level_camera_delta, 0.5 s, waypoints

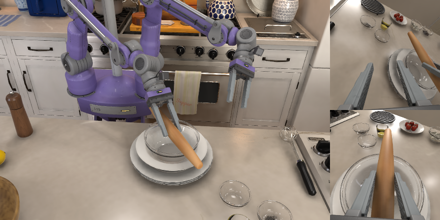R 25 539 685, 35 58 -73, -90 -1 -43, 36. L 237 485 770, -22 58 -79, -87 -48 -11, 48. Camera 661, 0 56 83, 100 -1 0

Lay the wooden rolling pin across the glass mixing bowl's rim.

R500503500501500500516 L500500500500500501500
